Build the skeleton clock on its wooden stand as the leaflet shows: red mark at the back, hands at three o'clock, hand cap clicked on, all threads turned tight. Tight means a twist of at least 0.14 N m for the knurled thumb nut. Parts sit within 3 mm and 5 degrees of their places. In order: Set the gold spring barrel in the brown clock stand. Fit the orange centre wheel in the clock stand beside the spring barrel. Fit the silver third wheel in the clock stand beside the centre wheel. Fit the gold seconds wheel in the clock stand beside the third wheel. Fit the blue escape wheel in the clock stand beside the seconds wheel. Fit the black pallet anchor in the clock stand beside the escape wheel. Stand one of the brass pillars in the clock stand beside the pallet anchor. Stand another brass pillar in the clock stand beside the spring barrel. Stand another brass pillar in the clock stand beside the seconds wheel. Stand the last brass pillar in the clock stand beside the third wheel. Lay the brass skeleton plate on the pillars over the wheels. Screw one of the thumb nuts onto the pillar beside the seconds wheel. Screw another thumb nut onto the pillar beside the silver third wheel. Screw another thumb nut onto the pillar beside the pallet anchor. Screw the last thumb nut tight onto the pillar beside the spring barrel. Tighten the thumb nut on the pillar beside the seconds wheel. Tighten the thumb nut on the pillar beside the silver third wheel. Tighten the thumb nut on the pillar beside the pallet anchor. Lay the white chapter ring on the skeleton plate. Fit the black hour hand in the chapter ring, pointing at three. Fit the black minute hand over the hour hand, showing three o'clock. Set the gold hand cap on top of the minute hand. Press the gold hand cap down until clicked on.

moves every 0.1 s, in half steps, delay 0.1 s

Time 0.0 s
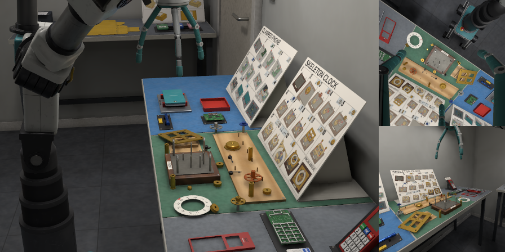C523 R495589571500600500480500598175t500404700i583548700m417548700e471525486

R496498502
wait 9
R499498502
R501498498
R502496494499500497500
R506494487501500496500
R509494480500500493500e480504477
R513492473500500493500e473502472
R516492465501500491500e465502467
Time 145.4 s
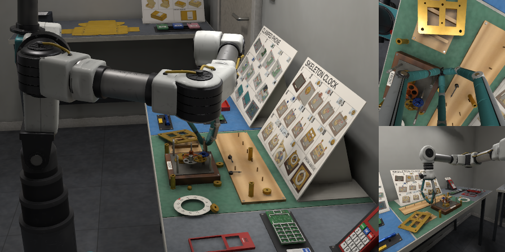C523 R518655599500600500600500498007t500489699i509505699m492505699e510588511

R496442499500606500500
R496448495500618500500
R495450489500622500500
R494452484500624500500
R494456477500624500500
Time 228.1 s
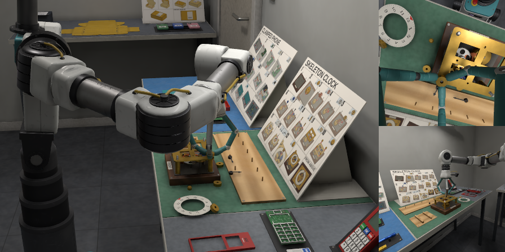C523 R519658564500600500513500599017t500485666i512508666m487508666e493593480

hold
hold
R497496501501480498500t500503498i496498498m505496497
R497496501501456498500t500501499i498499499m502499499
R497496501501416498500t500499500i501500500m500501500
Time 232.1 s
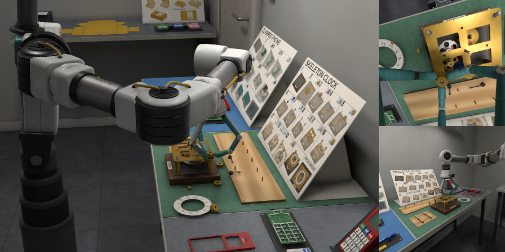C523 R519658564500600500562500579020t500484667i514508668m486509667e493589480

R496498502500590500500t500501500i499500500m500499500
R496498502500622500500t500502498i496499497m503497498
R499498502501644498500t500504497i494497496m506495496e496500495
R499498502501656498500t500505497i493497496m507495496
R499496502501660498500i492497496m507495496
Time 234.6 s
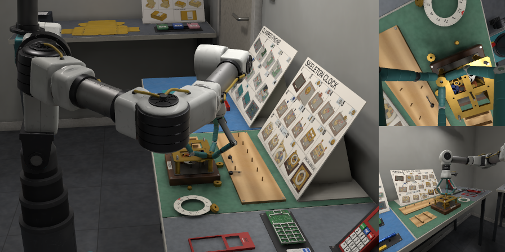C523 R519658564500600500446500584017t500485667i512507667m487508667e493592480

R497496501500654500500i493498497e498500499
R499496502500614500500
R499496502500568500500
hold
hold
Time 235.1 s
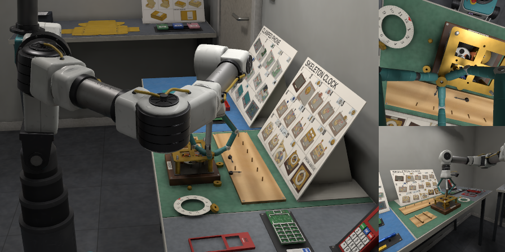C523 R519658564500600500513500599017t500485667i512507667m487508667e493593480

hold
hold
R497496501498480499500t500504498i495498497m505497497
R497496501498456499500t500501499i498499499m502499499
R497496501500416500500t500499500i501500500m499500500
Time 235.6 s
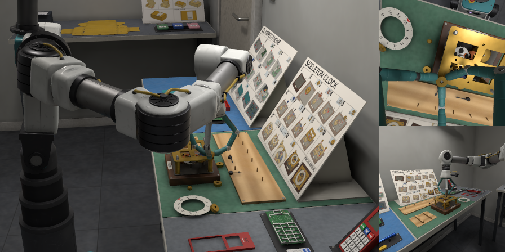C523 R519658564500600500507500600018t500485667i513507667m486508667e493592480

R496496502500382500500t500498500i501500500m499501500
R499498502500356500500t500498500i501501500m499501500
R498498503500344500500t500498500i502501500m499502500e498494499
R499498502500340500500t500497500i503502500m498502500
R497498501500338500500i503502500
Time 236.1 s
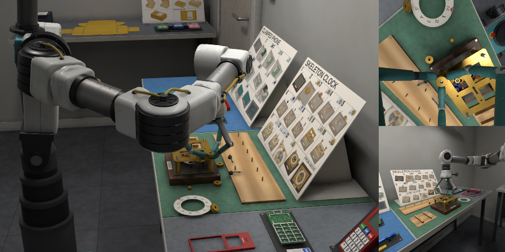C523 R519658564500600500427500568024t500482667i515509668m484510668e493592480

R497498501500336500500
R497498501498336499500
R498498503498336499500e500494500
R498498503498336499500
R498496503500336500500
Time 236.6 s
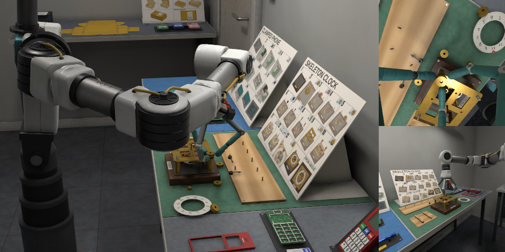C523 R519658564500600500406500467027t500480667i517510668m483510668e493591480

R497496501500336500500
R497498501500336500500
R497498501500338500500e496496495
R499498502500338500500
R499496502500336500500
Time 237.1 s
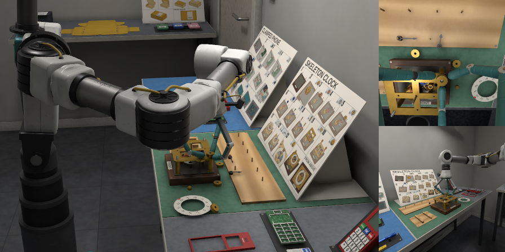C523 R519658564500600500485500401027t500480667i517510668m483510668e493591480

R499498502500336500500
R497498501498336499500
R497498501498336499500e498494499
R496498502498336499500
R498496503499336502500
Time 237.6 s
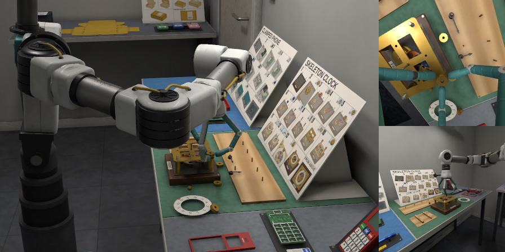C523 R519658564501600500581499441027t500480667i517510668m483510668e493590480

R498498503499338502500
R499498502499338502500
R497498501500336500500e494496494
R497496501500336500500
R497496501500344500500
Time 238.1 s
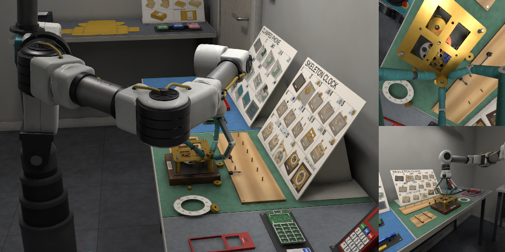C523 R519658564500600500590500543027t500480667i517510668m483510668e493590480

R497498501500384500500
hold
hold
hold
R498498503498496499500
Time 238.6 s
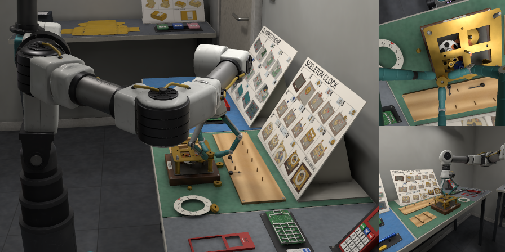C523 R519658564500600500558500582027t500480667i517510668m483510668e493590480

hold
hold
R499496502500504500500t500502501i497498500m502498500
R497496501500512500500t500504501i496497500m504497500
R497496501500532500500t500505500i496497500m504497500
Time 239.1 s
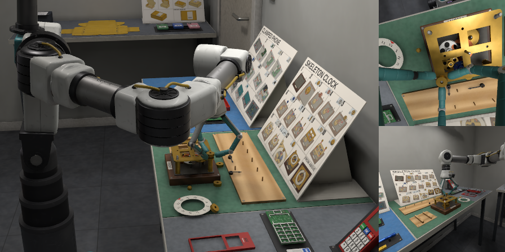C523 R519658564501600500559500581023t500482668i515509668m484509668e493590480

R497498501500554500500t500505500i495497500m505498500
R497498501500590500500t500501499i499499499m501499499e498498499
R497498501500622500500t500503498i496498497m504497497
R499498502500644500500t500504497i494498496m505496496
R499498502501656498500
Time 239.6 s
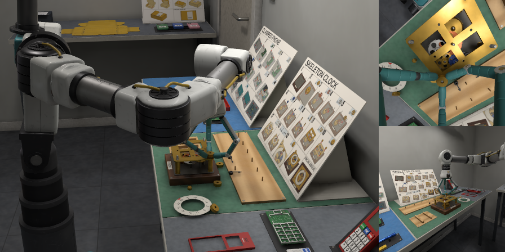C523 R519658564500600500594500534018t500485667i513507667m487509667e493590480

R497496501501660498500m505495497
R497496501501662498500t500504498i493497497m506495497e497500498
R497496501500662500500t500505497i492497496
R497496501500662500500
R496496502500662500500
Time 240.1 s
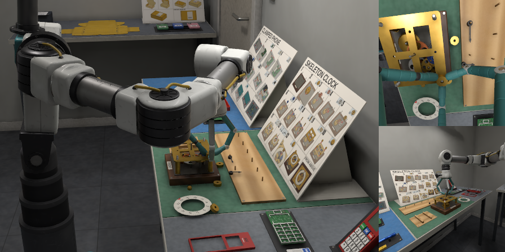C523 R519658564500600499576500435017t500486667i513507667m487508667e493590480

R497496501501662498500
R497496501501662498500e494502494
R497496501501660498500
R496496502500660500500
R496496502500662500500
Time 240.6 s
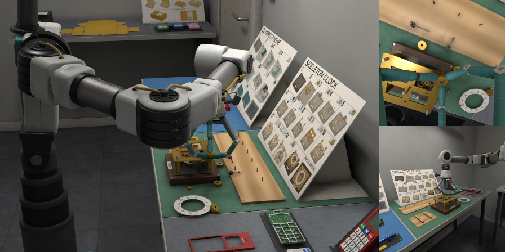C523 R519658564500600500479500402017t500485667i513507667m487508667e493591480

R496496502500662500500
R496496502498662499500e498500496
R496496502499662497500
R496496502499662497500
R496496502501662498500
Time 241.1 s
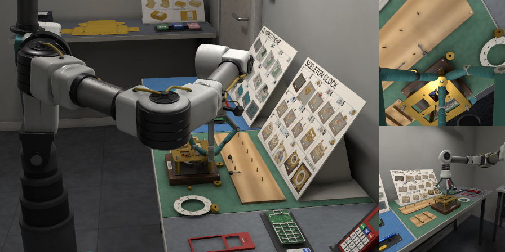C523 R519659564500600500404500472017t500485667i513507667m487508667e493591480

R496496502500662500500
R496496502500662500500e496500495
R496496502500662500500
R496496502500662500500
R496496502500662500500
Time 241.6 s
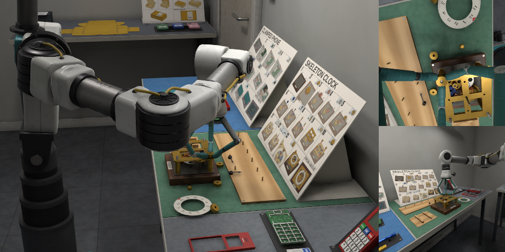C523 R519659564500600500430500571017t500485667i513507667m487507667e493592480

R496496502500662500500
R496496502498654499500e498502496
R497496501498614499500
hold
Rt500504498i495498497m505496497
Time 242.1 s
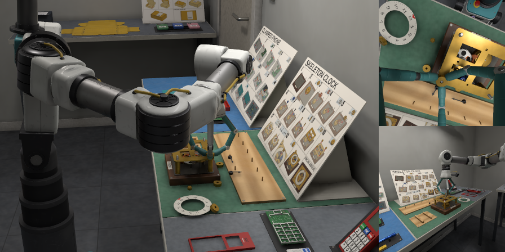C523 R519659564500600500510500599017t500485667i512507667m486508667e493593480

Rt500503499i496498498m504496497
hold
hold
R497496501500482500500t500502499i497498498m504497498
R497496501500458500500t500501499i499499499m501499499
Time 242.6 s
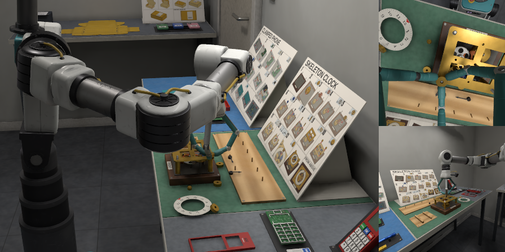C523 R519659564500600500513500599017t500485667i513507667m486507667e493593480

R497496501500416500500t500499500i501500500m499500500
R499496502500382500500t500499500i501501500m499501500
R498496503500356500500t500498500i502501500m499502500
R498498503500344500500t500497500i502501500m499502500e498494496
R498498503500340500500t500497500i503501500m498502500
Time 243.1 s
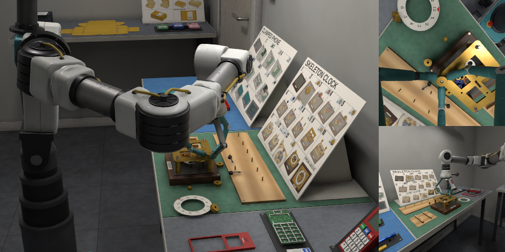C523 R519658564500600500443500582023t500482667i515509667m484509668e493593480

R497498501500338500500i503501500
R497498501500336500500t500499500i502501500
R497498501500336500500t500499500
R499498502500336500500e498496496
R499498502500336500500
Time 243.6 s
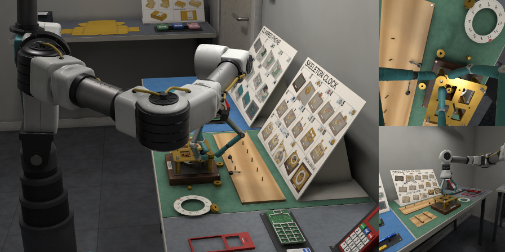C523 R519658564500600500401500489028t500480667i518510668m482510668e493592480

R499498502500336500500
R498496503500336500500
R496496502500338500500e498494496
R496496502500338500500
R497498501500336500500
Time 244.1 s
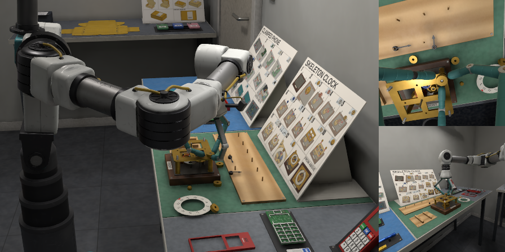C523 R519658564500600500463500407028t500480667i518510668m482510668e493591480

R497498501500336500500
R499498502500336500500
R499498502500336500500e496496495
R499498502500336500500
R497498501500336500500
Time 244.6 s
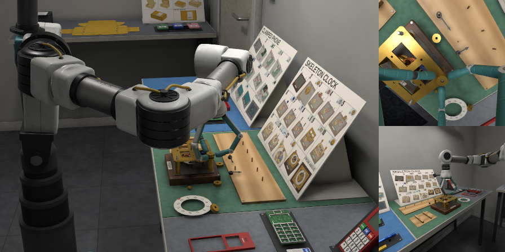C523 R519658564500600500566500425028t500480667i518510668m482510668e493590480

R497498501500338500500
R497498501500338500500
R498498503500336500500e498494499
R498498503500336500500
R498496503498336499500
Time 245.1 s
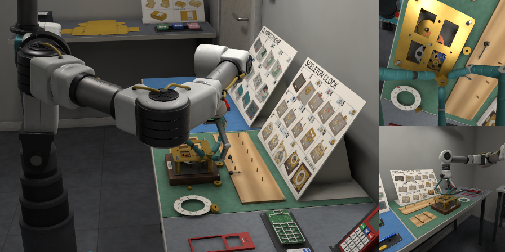C523 R519658564500600500597500523028t500480667i518510668m482510668e493590480

R497496501498344499500
R497496501498384499500
hold
R499498502500470500500
hold
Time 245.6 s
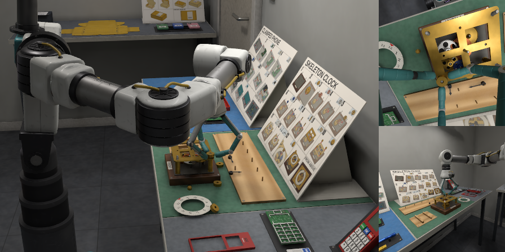C523 R519658564501600500559500581028t500480667i518510668m482510668e493590480

hold
R497498501
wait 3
R499498502500504500500t500505500i495498500m505497500
R499498502500512500500
R499498502500530500500t500505500i496498500
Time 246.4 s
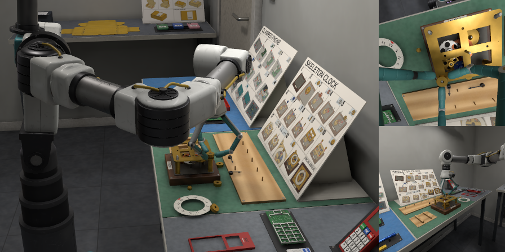C523 R519658564501600500558500581023t500482667i515509668m485509668e493590480

R496498502500554500500t500505501i500499500m500500499
R496498502500590500500t500501499i497498498m503498498e498498499
R496498502500622500500t500503497i494497496m506496496
R498498503500644500500t500505495i491496495m509494495
R497496501500656500500
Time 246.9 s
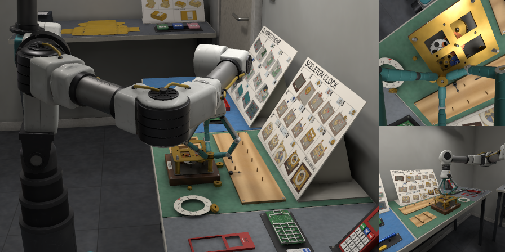C523 R519659564500600500590500543018t500485667i513507667m487508667e493590480

R497496501500660500500i493497497
R497496501500660500500e496500495
R496496502500662500500i492497497m507495497
R496496502499662497500
R497496501499662497500
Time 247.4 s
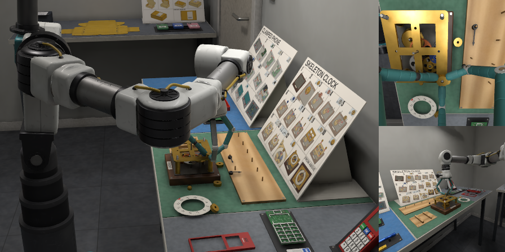C523 R519659564500600500582500443017t500486666i513507667m487508667e493590480

R497496501499662497500
R497496501501662498500e496502495
R497496501501662498500
R497496501501662498500
R497496501500662500500
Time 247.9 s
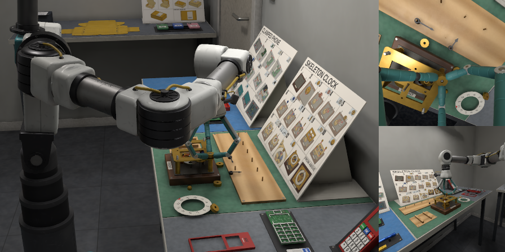C523 R519659564500600499489499401017t500485666i513507667m487507667e493591480

R496496502500662500500e496502495
R496496502501660498500
R496496502501660498500
R497496501501662498500
R497496501501662498500
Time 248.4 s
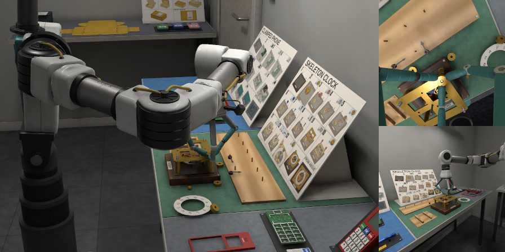C523 R519659564500600500408500462017t500485666i513507667m487507667e493592480

R496496502500662500500e496500495
R496496502500662500500
R496496502500662500500
R496496502500662500500
R496496502498662499500
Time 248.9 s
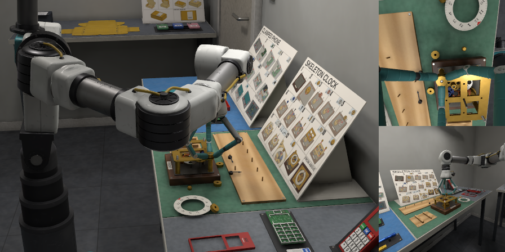C523 R519659564500600500422500563017t500485666i513507667m487507668e493592480

R496496502498662499500e498502496
R497496501498654499500
R497496501501614498500
hold
hold
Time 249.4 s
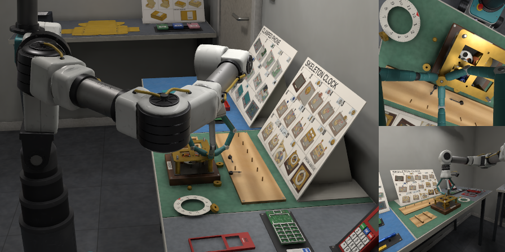C523 R519659564500600500507500600017t500485666i512507667m487507668e493593480

Rt500505498i493497496m508496495
R496496502498504499500
hold
hold
R497496501500500500500
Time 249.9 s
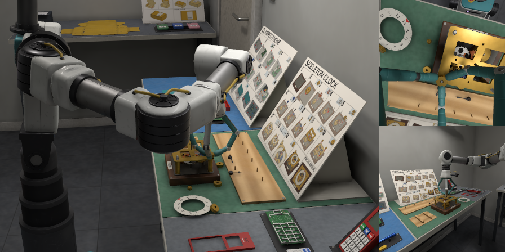C523 R519659564500600500515500599017t500485666i512507667m487507668e493593480

hold
hold
R496496502500480500500t500503498i495498497m506496496
R496496502500458500500t500501499i498499499m502499499
R496496502500418500500t500499500i501500500m500501500
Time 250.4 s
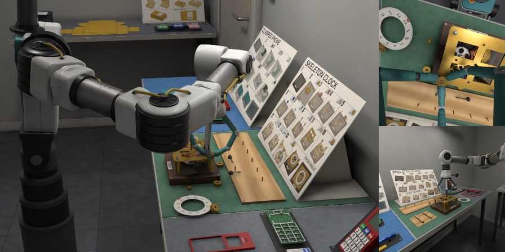C523 R519659564500600500507500600017t500485667i512508667m486507668e493593480

R497496501500384500500t500499500i501500500m500501500
R499496502500360500500t500498500i502501500m499502500e498494496
R499496502500350500500t500498500i502501500m499501500
R499496502500346500500t500497500i503502500m498502500
R497498501498344499500i503502500
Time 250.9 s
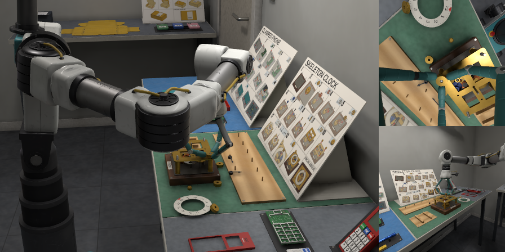C523 R519658564500600500429500571024t500482667i515509667m484509668e493592480

R497498501498342499500
R496498502500342500500e498494496
R498498503500342500500i501500500m500500499
R499498502500342500500
R499498502500342500500t500499501
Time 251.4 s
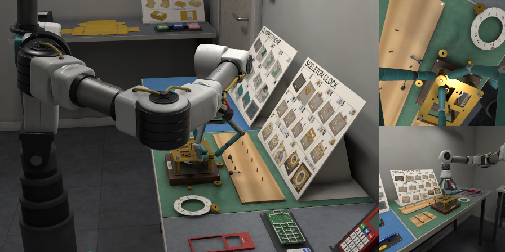C523 R519658564500600500403500474027t500480667i518510667m483510667e493591480

R499498502500342500500
R499498502500342500500e498496499
R499498502500342500500
R497496501500342500500
R496498502500342500500
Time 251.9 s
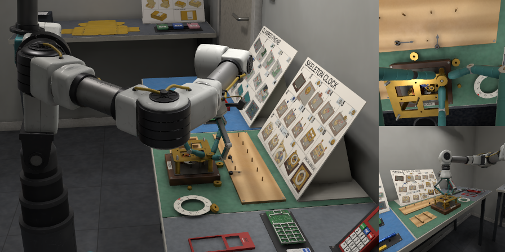C523 R519658564500600500475500403028t500480668i518510668m483510667e493591480

R496498502500342500500
R496498502500342500500e496494495
R499498502500342500500
R499496502500342500500
R499498502500342500500
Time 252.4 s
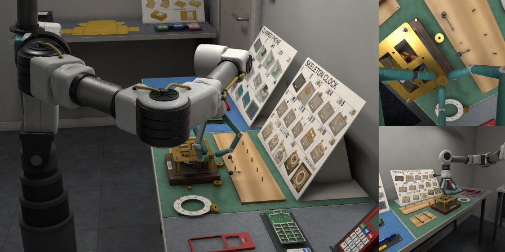C523 R519658564500600500571500430028t500480668i518510668m483510667e493590480

R497498501500342500500
R497498501498342499500
R497496501498348499500e498494499
R497496501498388499500
R498496503500434500500
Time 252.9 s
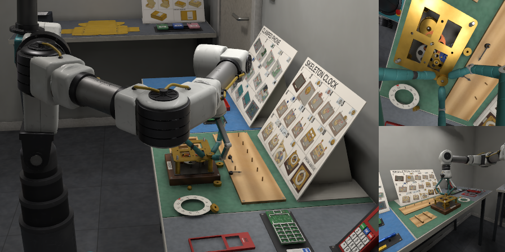C523 R519658564501600500598499522028t500480668i518510668m483510667e493590480

hold
hold
hold
R497498501
hold
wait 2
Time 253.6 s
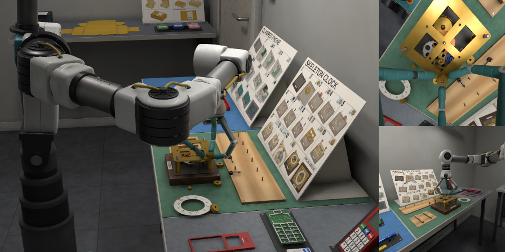C523 R519658564501600500594499534028t500480668i518510668m483510667e493589480

R499498502500504500500t500505500i496497500m504498500
R499498502500510500500
R499498502500530500500t500505500i496498500m504498500
R496498502500554500500t500505500i495498500m500500501
R496498502500588500500t500502499i497499499m502498499
R497498501500618500500t500504497i494497497m505496497
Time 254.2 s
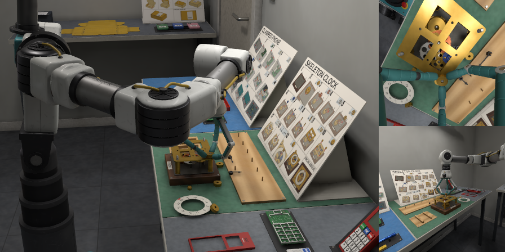C523 R519658564500600500599500511019t500486668i514507668m485509668e493590480

R499498502500640500500m506496496e498500499
R499498502500650500500
R497496501500654500500i494499497
R497496501500654500500t500504498i493498496m505496497
R497496501500656500500i492498496m506496497
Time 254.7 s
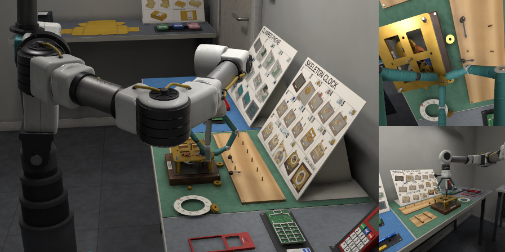C523 R519658564500600500566500424017t500486667i514507667m487508667e493590480

R497496501500656500500t500505497
R497496501499656497500i492498496e496500492
R497496501499656497500
R497496501499656497500
R497496501501656498500
